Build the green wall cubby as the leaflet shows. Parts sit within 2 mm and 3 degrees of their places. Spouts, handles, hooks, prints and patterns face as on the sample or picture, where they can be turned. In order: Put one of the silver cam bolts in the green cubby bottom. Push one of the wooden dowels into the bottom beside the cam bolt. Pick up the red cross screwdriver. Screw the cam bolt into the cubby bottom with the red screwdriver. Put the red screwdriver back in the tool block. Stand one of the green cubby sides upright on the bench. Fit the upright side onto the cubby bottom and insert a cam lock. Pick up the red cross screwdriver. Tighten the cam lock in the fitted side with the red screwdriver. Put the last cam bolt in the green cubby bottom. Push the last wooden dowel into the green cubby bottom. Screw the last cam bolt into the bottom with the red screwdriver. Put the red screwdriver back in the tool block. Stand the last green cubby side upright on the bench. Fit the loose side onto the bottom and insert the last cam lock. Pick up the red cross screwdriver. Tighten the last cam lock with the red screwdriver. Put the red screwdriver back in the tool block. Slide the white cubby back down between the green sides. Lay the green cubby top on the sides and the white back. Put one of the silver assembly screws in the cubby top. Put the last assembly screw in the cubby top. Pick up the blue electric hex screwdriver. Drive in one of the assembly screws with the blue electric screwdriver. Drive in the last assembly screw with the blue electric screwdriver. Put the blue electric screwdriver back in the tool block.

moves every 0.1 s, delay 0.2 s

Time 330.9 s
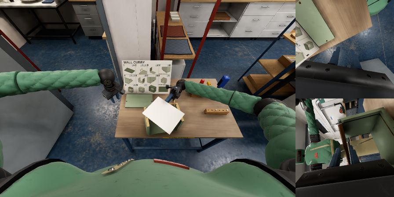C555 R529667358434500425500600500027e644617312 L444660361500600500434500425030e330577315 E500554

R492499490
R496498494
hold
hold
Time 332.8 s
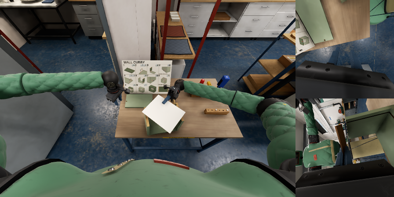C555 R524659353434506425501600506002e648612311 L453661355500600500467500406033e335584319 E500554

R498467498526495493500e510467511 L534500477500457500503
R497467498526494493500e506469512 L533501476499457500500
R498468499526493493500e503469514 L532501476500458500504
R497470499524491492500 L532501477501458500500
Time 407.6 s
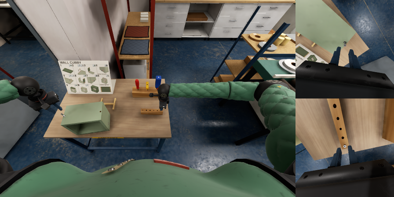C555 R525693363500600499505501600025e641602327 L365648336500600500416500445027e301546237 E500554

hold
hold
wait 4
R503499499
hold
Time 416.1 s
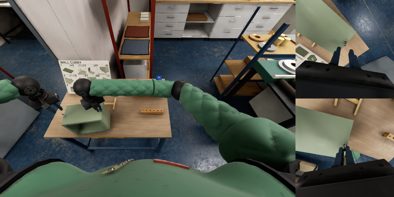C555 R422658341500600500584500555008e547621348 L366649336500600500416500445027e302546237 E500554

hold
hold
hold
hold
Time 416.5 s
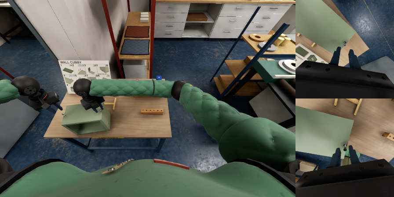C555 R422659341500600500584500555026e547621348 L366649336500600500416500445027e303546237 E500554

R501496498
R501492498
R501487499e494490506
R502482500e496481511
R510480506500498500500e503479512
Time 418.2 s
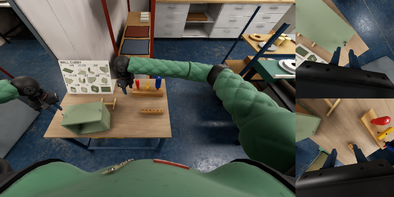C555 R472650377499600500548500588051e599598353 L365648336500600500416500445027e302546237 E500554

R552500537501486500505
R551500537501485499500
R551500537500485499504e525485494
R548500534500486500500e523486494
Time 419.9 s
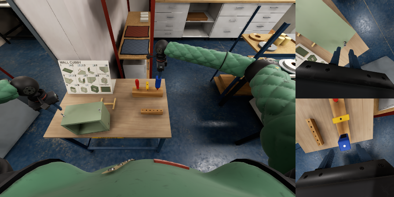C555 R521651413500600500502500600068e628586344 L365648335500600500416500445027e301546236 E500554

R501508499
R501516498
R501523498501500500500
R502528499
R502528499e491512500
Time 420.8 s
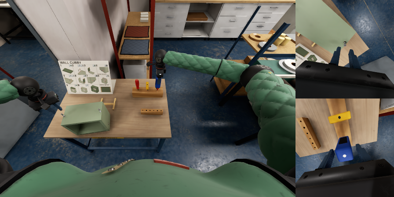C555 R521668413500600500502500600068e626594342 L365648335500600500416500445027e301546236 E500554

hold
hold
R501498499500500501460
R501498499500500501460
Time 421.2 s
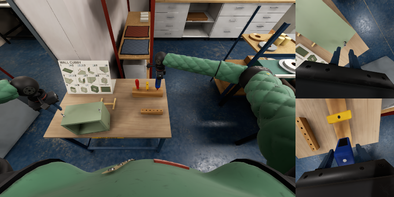C555 R522670413500600500502500600068e625594342 L365648335500600500416500445027e301546236 E500554

R501499499500500500460
R501499499500500500460
R501499499500500500460
hold
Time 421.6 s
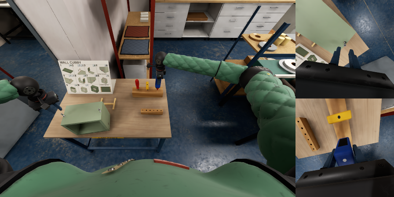C555 R522670413499600500502500600042e626594342 L365648335500600500416500445027e301546236 E500554

hold
hold
R501493499
R501486499
R501473499
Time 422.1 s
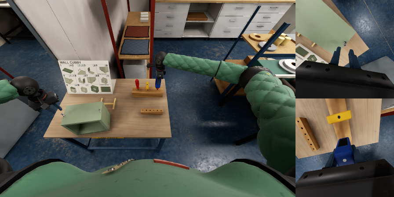C555 R522670413499600500502500600042e626594342 L365648335500600500416500445027e301546236 E500554

R502461498
R502453499
R501452498e500479507
R501448499e499477508
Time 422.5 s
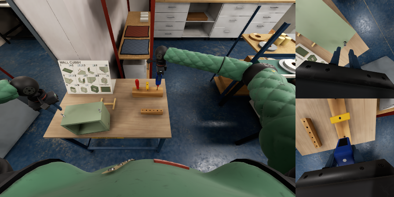C555 R522655412499600500502500600042e628588342 L365648335500600500416500445027e301545236 E500554

R501445499e497476509
R501444499e498476508
R501444499
R501445499
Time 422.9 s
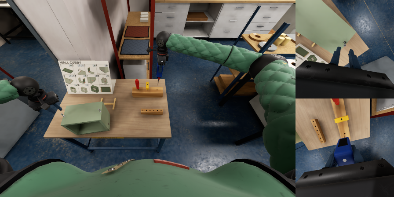C555 R522636413499600500502500600042e629580344 L365648335500600500416500445027e301546236 E500554

R501451499
R501460499
R501471498
R501481499
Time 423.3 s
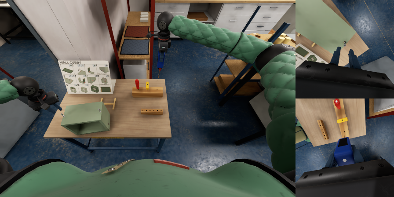C555 R522613412499600500502500600042e630569346 L365648335500600500416500445027e301545236 E500554

R501490499
R501495499
hold
hold
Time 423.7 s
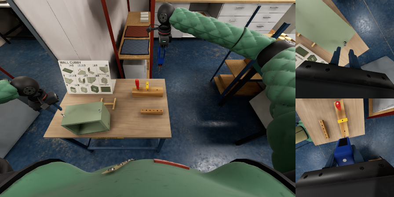C555 R522608413499600500502500600042e630567347 L365648335500600500416500445027e301546236 E500554

hold
B500501500
B500506500
B500513500
B500520500
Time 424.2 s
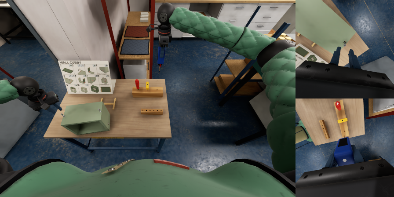C555 R521608413499600500502500600042e629567347 L364648335500600500416500445027e300545236 E500554

B500527501
B500533501
B500538501
B501541501
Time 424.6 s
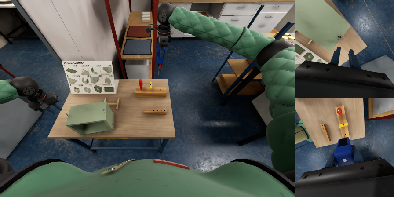C555 R521608413499600500502500600042e628567347 L364648335500600500416500445027e300545236 E500554

B501544501
R504498499 B500547501
B500549501
B500549501
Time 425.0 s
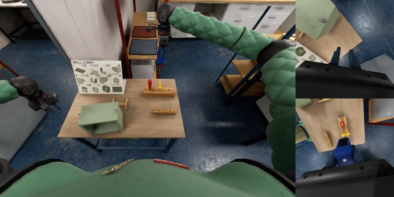C555 R521608413499600500502500600042e629567347 L364648335500600500416500445027e301545236 E500554

B500548501
B500548501
B501545502
B501541501
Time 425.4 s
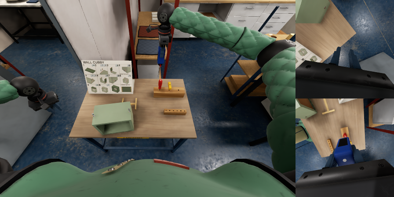C555 R522608412499600500502500600042e630567347 L365648335500600500416500445027e302545236 E500554

B500536501
B500531501
B500525501
B500519500
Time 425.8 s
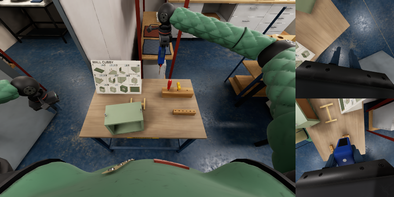C555 R523608412499600500502500600042e632567346 L366649335500600500416500445027e303546236 E500554

B500512500
hold
hold
hold
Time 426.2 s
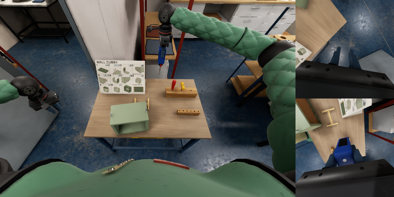C555 R523608413499600500502500600042e632567346 L366648335500600500416500445027e303546236 E500554

hold
hold
hold
R495497493 L500499499
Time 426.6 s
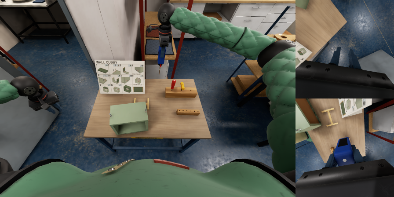C555 R522608412499600500502500600042e629567347 L364648335500600500416500445027e301545236 E500554

R490498487
R480498477
R471498467
R462498459
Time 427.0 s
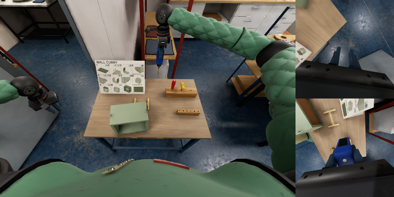C555 R517608408499600500502500600042e628568347 L365648335500600500416500445027e301546236 E500554

R458498456 L502498499
R456498455e469504515 L508499500499501500500
R458498456 L516500501497502500505
R458498455 L532501504494504499500
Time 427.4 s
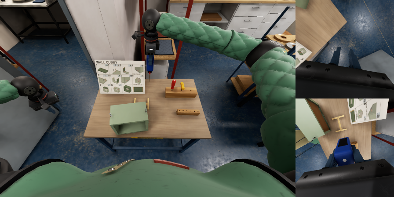C555 R501608392499600501502499600042e621570351 L365648335500600500416500446027e301546236 E500554

R458498455 L547502507491506498509
R458498456 L557503508489507498500
R457498455 L562503509488508497505
R458498455 L562503509488508497500
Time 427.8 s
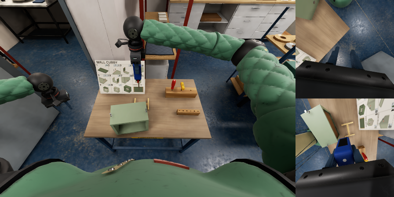C555 R480608372500600500502500600042e604572359 L384650338501599487412495453036e303558255 E500554

R457497453500500500500e451493514 L563503508488508497504e522539568
R458497455e450489513 L562502508489507496500e526535565
R458496454500500500500e448495510 L563502508489507495505e531535564
R461497457 L561503508488507495500e534535560
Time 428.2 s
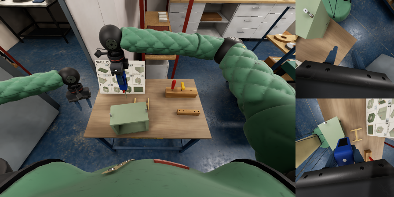C555 R463608355500600501502499600042e590572363 L408652341503596471407492464045e309570274 E500554

R464497461 L562502509488507495504e538533559
R471498469 L563502509489507495500e542532556
R479498477 L561502509489507495504e544530551
R488498484 L560502508489506494500e545527547
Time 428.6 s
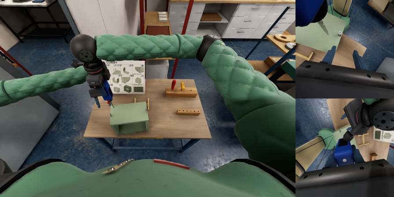C555 R446608338500600500502500600042e569571366 L435653345506589454403493475054e324585301 E500554

R495498492 L555502508490505494500
R499497496 L545501506493505495500
L534500504495504496500
L520499502497502498500
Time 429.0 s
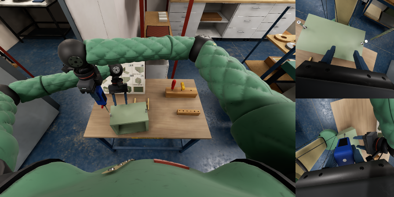C555 R440608332500600500502500600042e559571366 L459655348507580440401498485058e343596320 E500554

L509499500498500499503
L503499499
hold
hold
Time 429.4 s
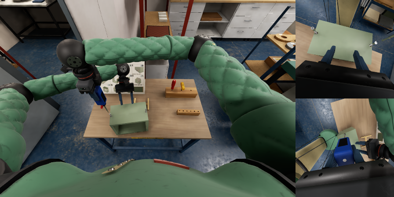C555 R440608332500600500502500600042e558571366 L466655349508576436401500488061e351601326 E500554

hold
hold
hold
hold
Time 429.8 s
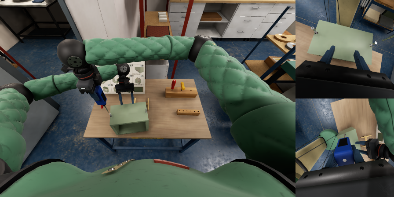C555 R440608332500600500502500600042e559571366 L466655349508576436401500488061e351601326 E500554

hold
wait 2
R500497498
L501499499
hold
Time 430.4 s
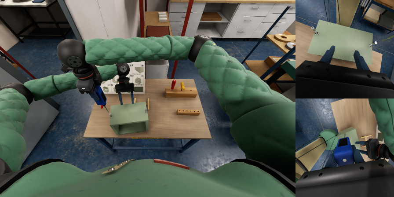C555 R440608332500600500502500600042e559571366 L466655349508576436401500487061e351601326 E500554

R501498499
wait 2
L501501499
L501505499
L502510499
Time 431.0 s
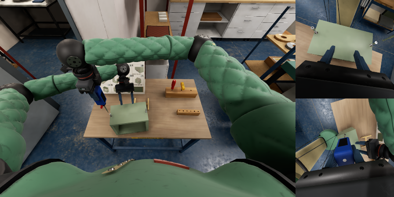C555 R439608332500600500502500600042e558571366 L466655349508576436401500488061e351601326 E500554

L502514500
L502515499
L502512498
L502509497
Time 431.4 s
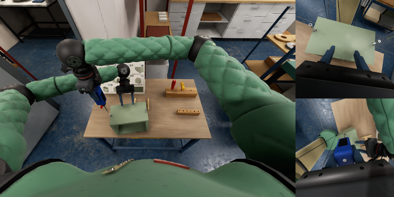C555 R439608332500600500502500600042e558571366 L466660350508576436401500488061e352603325 E500554

L501508497
L501509496
L501510496
hold
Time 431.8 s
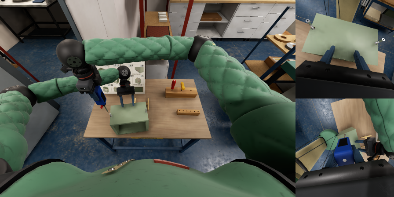C555 R439608332500600500502500600042e558571367 L466663350508576436401500487061e352604325 E500554

hold
hold
hold
R503500500
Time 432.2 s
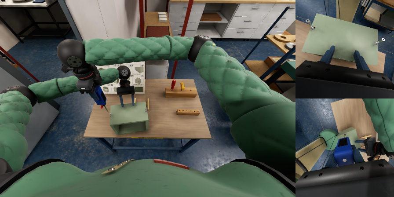C555 R439608333500600500502500600042e558572367 L466662350508576435401500487061e352605326 E500554

R505502500
R505504500
R503505499
R501505499
R500504499
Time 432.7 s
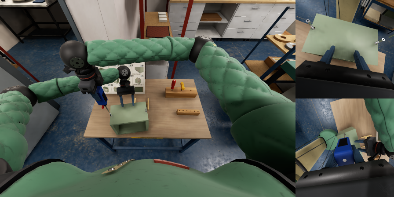C555 R441610334500600500502500600042e560573367 L466662350508576435401500487061e352605326 E500554

R501503499
R501501499
R501500499
R501500499
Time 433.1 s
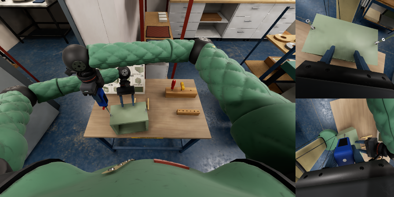C555 R440613333500600500502500600042e560574367 L466662350508576435401500487061e352605326 E500554

hold
R502499499
R502500499
R501500499
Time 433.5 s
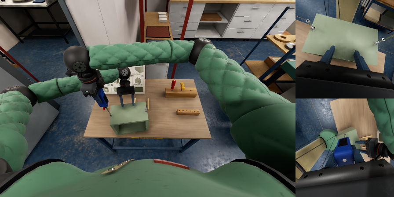C555 R440614333500600500502500600042e560575366 L466662350508576435401500487061e352605326 E500554

R501501499
hold
R501501499
R501502499
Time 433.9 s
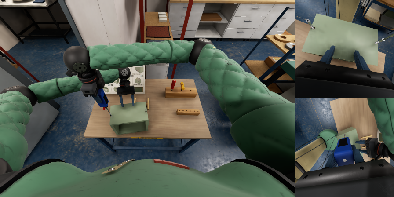C555 R440615333500600500502500600042e560575366 L466662351508576435401500487061e352605326 E500554

R501504499
R501506499
hold
hold
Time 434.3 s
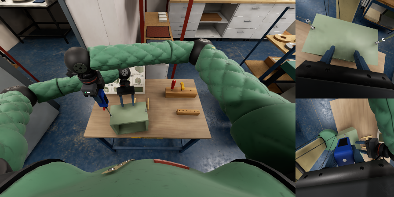C555 R440615334500600500502500600042e560575367 L466663351508576435401500487061e352605326 E500554

R501507500
hold
R501507499
hold
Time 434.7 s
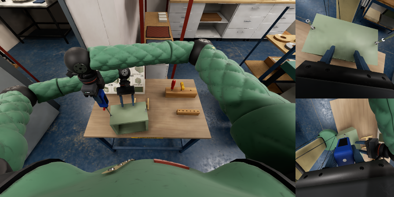C555 R440615334500600500501500600042e560575367 L466662351508576435401500487061e352605326 E500554

hold
hold
hold
hold
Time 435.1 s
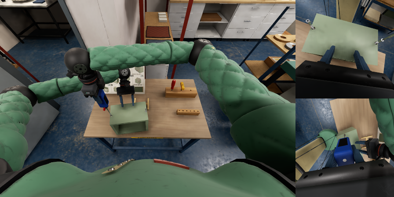C555 R440616334500600500501500600042e560576367 L466662351508576435401500487061e352605326 E500554

hold
R501505499
R501506499
R501506499
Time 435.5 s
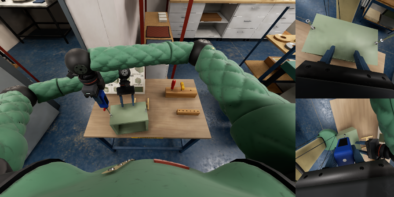C555 R440616334500600500501500600042e560576366 L466662351508576435401500487061e352605326 E500554

R501506499
R501506500
R501506500
hold
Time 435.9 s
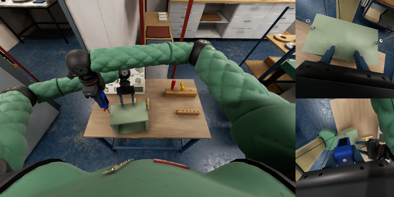C555 R440617334500600500500500600042e560576366 L466662351508576435401500488061e352605326 E500554

R501506499500502500500
hold
hold
R501505499
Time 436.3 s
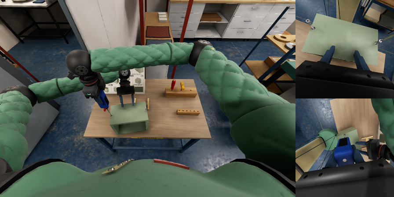C555 R440618334500600500500500600042e560577366 L466662351508576435401500488061e352605326 E500554

R501505499
R501505499
R501505499
hold
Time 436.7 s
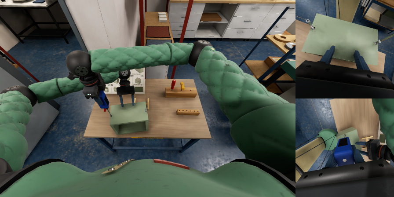C555 R440618334500600500500500600042e560577366 L466662351508576435401500488061e352605326 E500554

R502505499
hold
R501505499
hold
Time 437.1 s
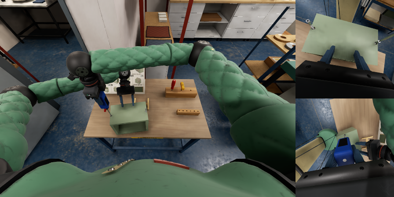C555 R440619334500600500500500600042e560577366 L466662351508576435401500488061e352605326 E500554

R501505499
hold
hold
R501504499
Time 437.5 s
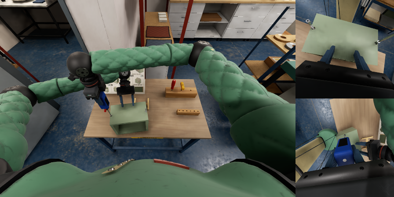C555 R440619334500600500499500600042e560577366 L466662351508576435401500488061e352605326 E500554

R501504499
R501504499
R501504499
R501504499
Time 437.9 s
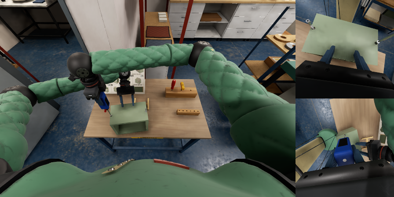C555 R440620333500600500499500600042e560578366 L466662351508576435401500487061e352605326 E500554

R501504500
R501504500
R501504499
R501504499
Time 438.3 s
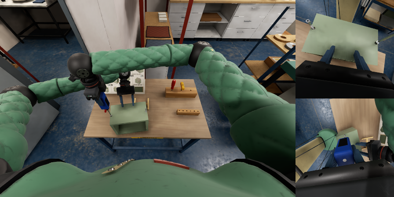C555 R440620334500600500499500600042e560578366 L466662351508576435401500487061e352605326 E500554

R501504499
hold
R502504499
hold
